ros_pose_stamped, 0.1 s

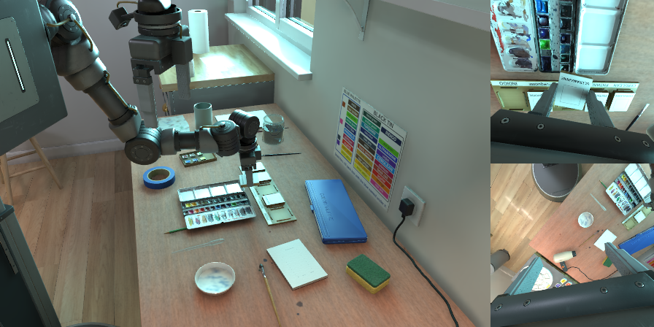R 451 70 527, 0 0 -100, 0 100 0, 110. L 449 544 73, 4 12 -99, -40 91 9, 51. Base. Camera 755 -464 786, -26 81 -53, 95 30 0
right_pose: {position: {x: 0.4514, y: 0.0695, z: 0.5268}, orientation: {x: 0.000, y: 1.000, z: 0.000, w: 0.000}}
right_gripper: {position: 0.1100}
left_pose: {position: {x: 0.4486, y: 0.5436, z: 0.0727}, orientation: {x: -0.204, y: 0.977, z: 0.053, w: 0.034}}
left_gripper: {position: 0.0507}
base: {forward: 0.0000, left: 0.0000, turn_left: 0.000}

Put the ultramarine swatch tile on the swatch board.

right_pose: {position: {x: 0.4515, y: 0.0693, z: 0.5267}, orientation: {x: 0.000, y: 1.000, z: 0.000, w: 0.000}}
left_pose: {position: {x: 0.4865, y: 0.5694, z: 0.0590}, orientation: {x: -0.265, y: 0.964, z: 0.021, w: 0.011}}
left_gripper: {position: 0.0408}
base: {forward: 0.0001, left: 0.0000, turn_left: 0.000}
